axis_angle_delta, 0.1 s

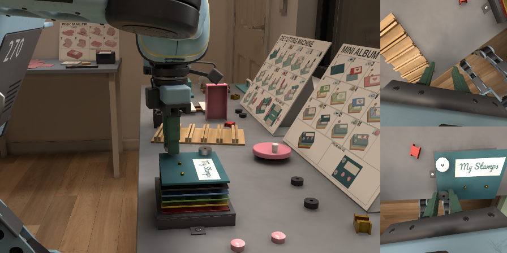R 394 -99 98, 0 -1 -100, 17 -98 1, 25. L 403 132 130, 0 -1 -100, -81 -59 1, 42. Base. Camera 343 -842 348, 11 96 -27, 99 -12 0

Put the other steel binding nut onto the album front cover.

right position: 0.0 0.0 -0.4; rotation: 0.58 -0.81 0.12 0.1; gripper: 0.0
left position: 0.0 0.0 0.0; rotation: -0.07 0.41 0.91 0.1
base: 0.0 0.0 0.0
